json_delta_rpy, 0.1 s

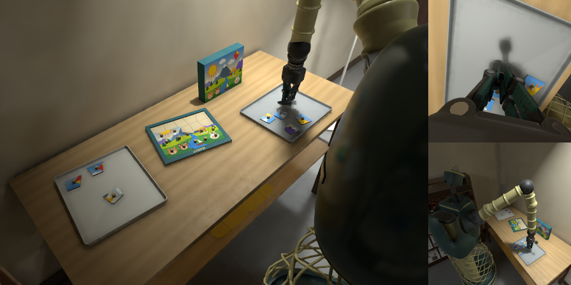R 288 -695 68, 0 0 -100, -87 49 0, 12. Base. Camera 307 462 859, 19 -69 -69, -96 -27 0

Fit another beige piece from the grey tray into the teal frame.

{"arm": {"position": {"x": 21.0, "y": 15.7, "z": 3.8}, "rotation": {"roll": 0.4, "pitch": 0.3, "yaw": 8.0}, "grip": 0.00}}
